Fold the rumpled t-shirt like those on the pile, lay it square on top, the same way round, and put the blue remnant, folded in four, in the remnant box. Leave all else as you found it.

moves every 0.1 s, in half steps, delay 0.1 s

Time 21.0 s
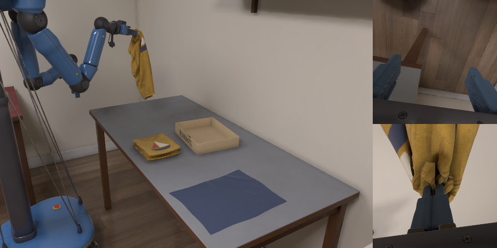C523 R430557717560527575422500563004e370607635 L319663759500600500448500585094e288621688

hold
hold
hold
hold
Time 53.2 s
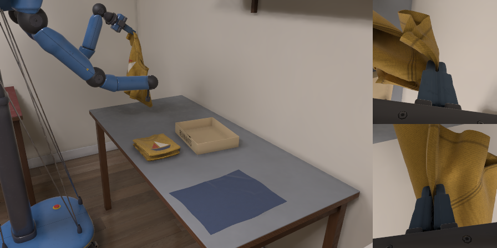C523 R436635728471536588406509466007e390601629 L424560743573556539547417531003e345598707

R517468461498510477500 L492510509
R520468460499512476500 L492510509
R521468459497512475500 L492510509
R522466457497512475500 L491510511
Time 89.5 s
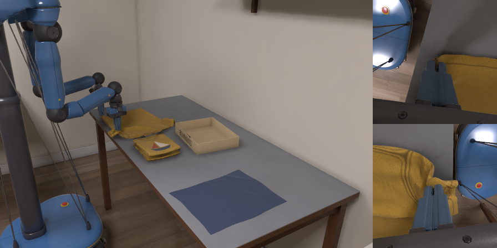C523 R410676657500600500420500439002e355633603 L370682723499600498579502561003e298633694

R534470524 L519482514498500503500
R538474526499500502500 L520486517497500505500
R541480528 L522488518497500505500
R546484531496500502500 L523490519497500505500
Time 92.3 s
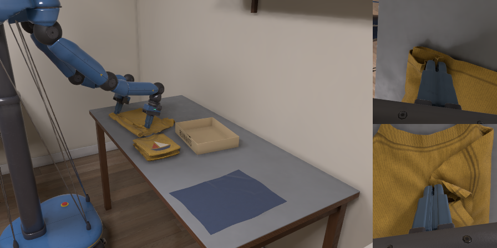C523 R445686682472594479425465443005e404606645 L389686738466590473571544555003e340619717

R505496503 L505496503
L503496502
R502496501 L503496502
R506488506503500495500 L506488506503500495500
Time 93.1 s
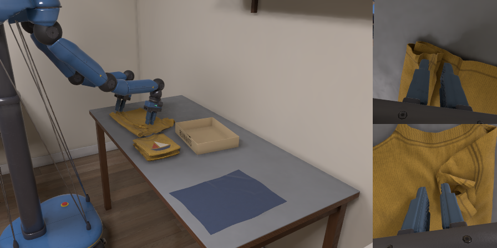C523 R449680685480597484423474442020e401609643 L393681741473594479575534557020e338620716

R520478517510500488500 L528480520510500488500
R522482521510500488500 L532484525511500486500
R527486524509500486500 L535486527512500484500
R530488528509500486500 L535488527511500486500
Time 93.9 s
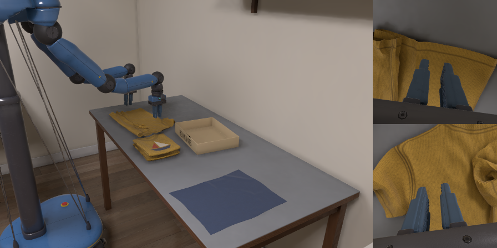C523 R461674696500600499420499440020e401609644 L408675753494600496579507561020e341619717

R526490523509500489500 L531490522510500488500
R524490522509500489500 L529492521507500488500
R521492520506500490500 L526492519507500488500
R511496512504500493500 L514494511
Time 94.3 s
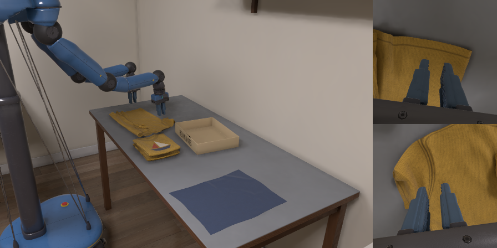C523 R466672701508600505421509440020e402607645 L414673758503600502579496561020e342618718

L505498503
hold
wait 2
L498498499
R500498500e500508500 Le500510500
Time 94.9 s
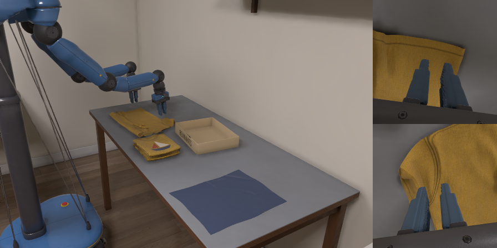C523 R467672701509599507421511440020e402608645 L415673758504600503579495561020e342617718

Re500518500 L500498500e500518500
Re500524500 Le502524501
Re500528500 Le502526501
Re500532500 Le503530502
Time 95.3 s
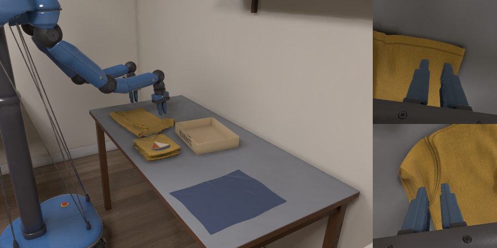C523 R467672701509599507421511440020e402613645 L415673758504600503579495561020e343622719

Re502534501 Le503534502
Re503536502 Le505536503
Re503536502 Le505536503
Re503536502 Le507534504
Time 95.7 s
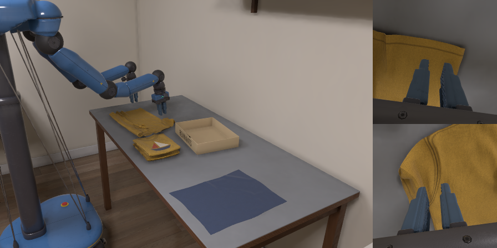C523 R467672701509599507421511440020e402621645 L415673758504600503579495561020e344630719

Re505534503 Le507534504
Re505532503 Le507532504
Re505528503 Le507530504
Re505524503 Le507526504
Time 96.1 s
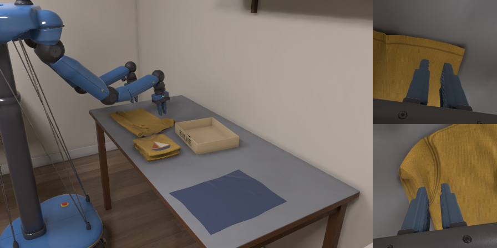C523 R467672701509599507421511440020e403629646 L415672758504600503579495561020e345637720

R500500500e505520503 Le505522503
Re503516502 L500500500e505516503
Le503512502
R498500499
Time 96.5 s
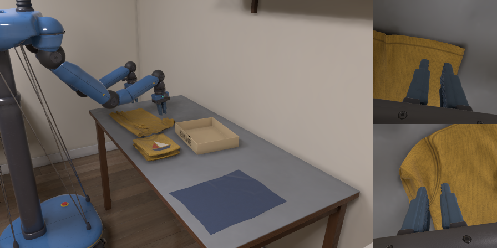C523 R467672701509599507421511440020e403633646 L415673758504600503579495561020e347641721

hold
hold
hold
hold
B502500500
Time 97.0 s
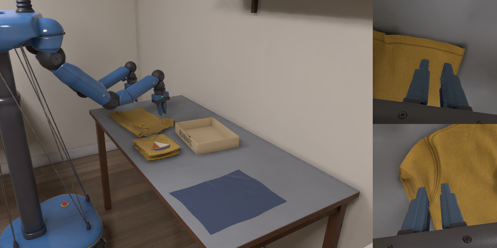C523 R467672701509599506421511440020e403633646 L415673758504600503579495561020e347641721

B507500500
B514500500
B520500500
B522500500
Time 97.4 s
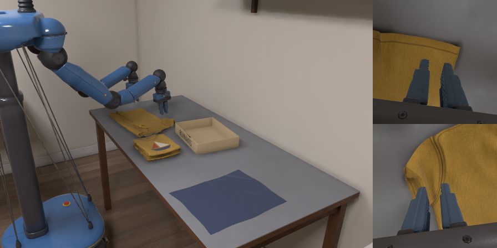C523 R471671704509599507421511440020e408633649 L419672761504600503579495561020e351641724

B520500500
B515500500
hold
hold
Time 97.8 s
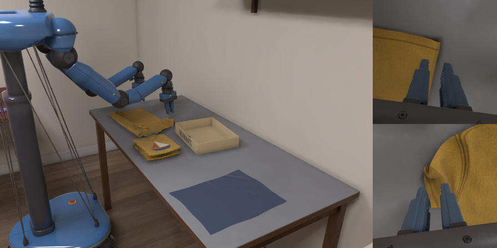C523 R478673708508599506421510440020e414633653 L426673765504600503579495561020e357641727

hold
hold
hold
L503504502
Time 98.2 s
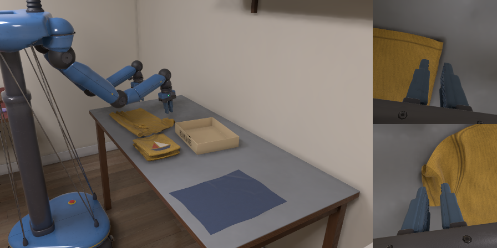C523 R476672707509599507421511440020e413633652 L425672764504600503579495561020e356641727

hold
hold
hold
hold
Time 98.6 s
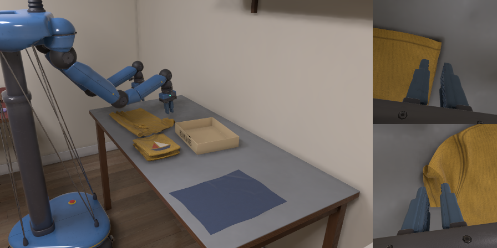C523 R477672708509599506421511440020e413633652 L425673764504600503579495561020e357641727

R480498487502500497489
R457500475503500495500
R446500469506500494500
R443496467507500493500
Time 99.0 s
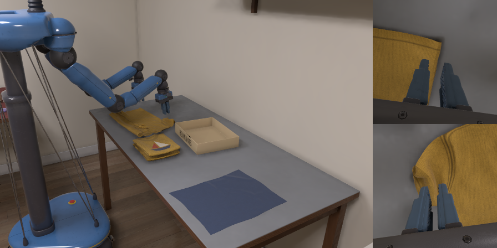C523 R469672703512599509421515440008e406641647 L425673765504600503579495561020e357641727

R439496466505500492500
R437498465505500492500
R435502461507500493500
R435504461507500493500
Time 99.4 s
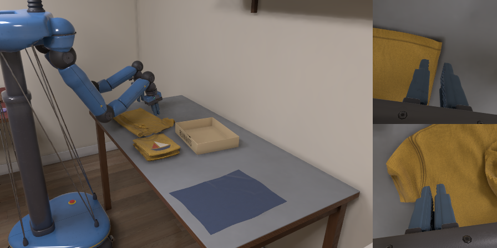C523 R455671695519597515423524441008e393651637 L425673764504600503579495561020e357641727

R435506461504500493500
R435510461504500493500
R437514461506498494500
R439518462506500494500
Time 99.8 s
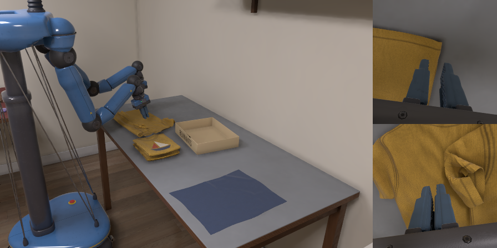C523 R440673686524595519425531442008e379658624 L425673764504600503579495561020e357641727

R442518464503500495500
R448518467503500495500
R451516469503500495500
R456514472503500495500
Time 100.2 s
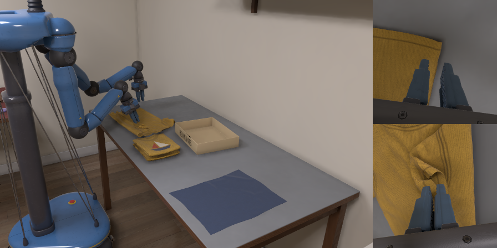C523 R428677679529593522426536443008e367660611 L425673764504600503579495561020e357641727

R473508483
hold
hold
hold
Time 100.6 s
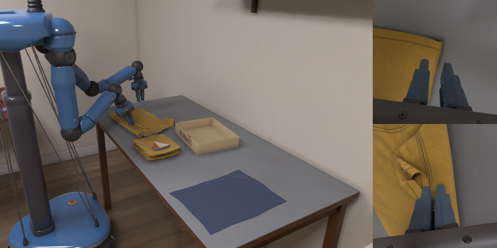C523 R425678677530593523426538444008e363660607 L425673764504600503579495561020e357641727

hold
R503510502499500502500
R507520507
R510524511498500503500
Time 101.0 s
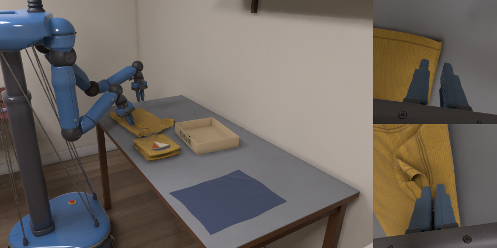C523 R426681677529593522426537444008e364660608 L425673764504600503579495561020e357641727

R511524512498500503500
R515518514498500503500
R518512513498500503500
R523506517498500503500
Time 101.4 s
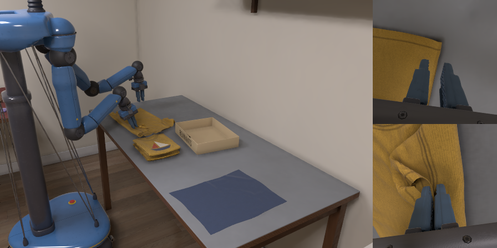C523 R429685680526594520425533443008e367660611 L425673764504600503579495561020e357641727

R526502519497500505500
R527500521497500505500
R528500523498500503500
R528500523495500504500
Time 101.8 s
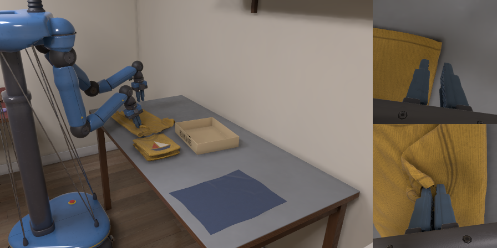C523 R435685685523596518424529442008e373659618 L425673764504600503579495561020e357641727

R528500523495500504500
R531498522498500503500
R531498522497500505500
R533500523497500505500
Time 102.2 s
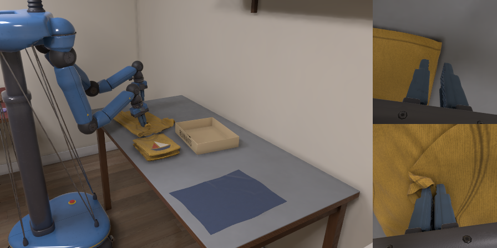C523 R442685690519597515423525441008e380657626 L425673764504600503579495561020e357641727

R533500523497500505500
R531496522497500505500
R530492519496500502500
R530486519496500502500
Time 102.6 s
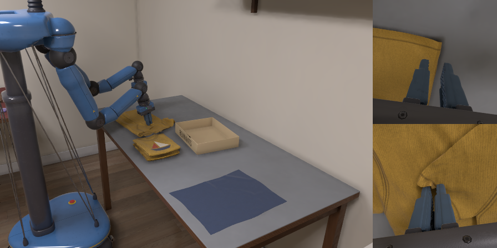C523 R449685695516598512422520441008e388654633 L425673764504600503579495561020e357641727

R529480518497500505500
R528478515497500505500
R528480515497500505500
R528482515498500503500
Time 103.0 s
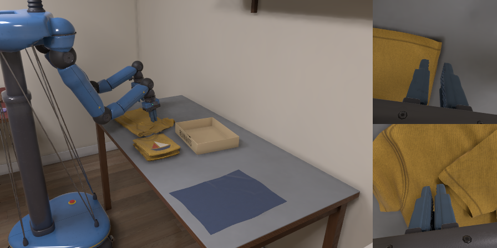C523 R456681699512599510421515440008e395649640 L425673764504600503579495561020e357641727

R529484514498500503500
R529486514498500503500
R528486515496500502500
R526486514496500502500
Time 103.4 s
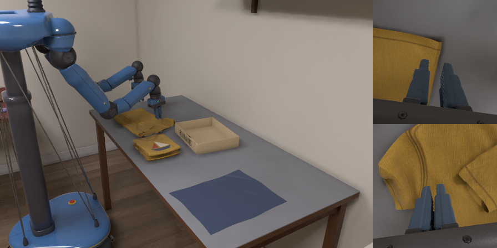C523 R462678702509599507421512440008e402644645 L425673764504600503579495561020e357641727

R525488513498500503500
R525488513498500503500
R524488510498500503500
R522488509498500503500
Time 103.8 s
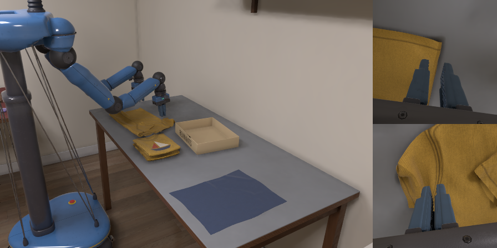C523 R468675705507600505421508440008e408638650 L425673764504600503579495561020e357641727

R518490509
R510492506
hold
R500498500500500500500
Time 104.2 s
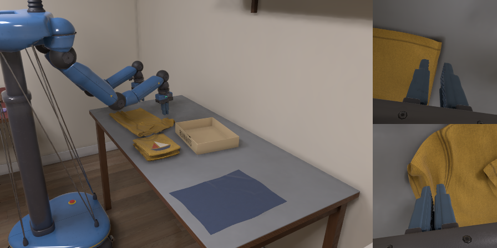C523 R471674706506600505421507439008e410636651 L425673764504600503579495561020e357641727

hold
R502502501499500502530 L500500500500500500514
R510508506 L501510503499500502500
R519512512498500503500 L501520506498500503500
R524516515497500505500 L501524506498500503500
